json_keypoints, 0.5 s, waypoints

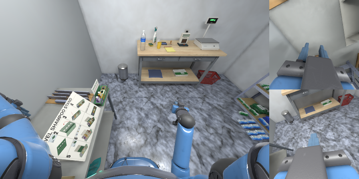R 495 -305 1030, 83 -18 -53, -21 -98 0, 0. L 403 773 1016, 1 -10 -99, -59 -81 8, 38. Base. Camera 110 2 1601, 68 1 -74, 1 -100 0
{"right": {"points": [394.8, -283.0, 1093.0, 496.6, -294.7, 1029.9, 492.4, -314.3, 1029.8]}, "left": {"points": [401.8, 785.6, 1135.3, 386.0, 749.8, 1018.2, 419.9, 796.4, 1013.7]}, "base": [0.0, 0.0, 0.000]}

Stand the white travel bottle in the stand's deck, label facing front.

{"right": {"points": [395.5, -283.4, 1093.1, 497.0, -294.5, 1029.4, 492.9, -314.1, 1029.4]}, "left": {"points": [255.5, 831.7, 1095.3, 244.5, 791.3, 979.2, 282.2, 835.0, 974.8]}, "base": [0.3, -0.2, 0.000]}
